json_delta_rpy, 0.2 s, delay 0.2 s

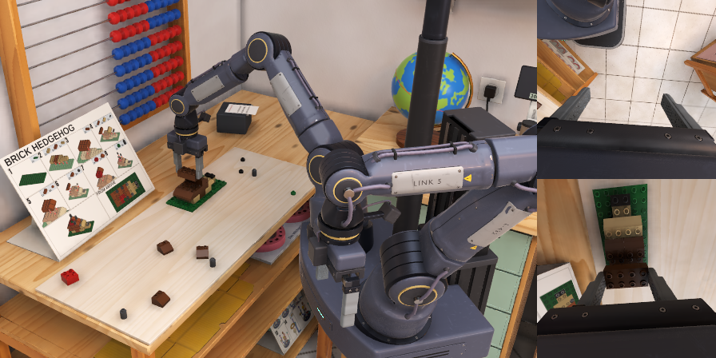R 357 -614 104, -1 0 -100, -72 69 0, 62. L 241 270 337, 0 0 -100, 0 100 0, 110. Base. Camera 564 1016 1021, -23 -83 -50, -97 26 1

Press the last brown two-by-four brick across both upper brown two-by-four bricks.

{"right": {"position": {"x": 0.0, "y": -0.9, "z": -10.9}, "grip": 0.48}}
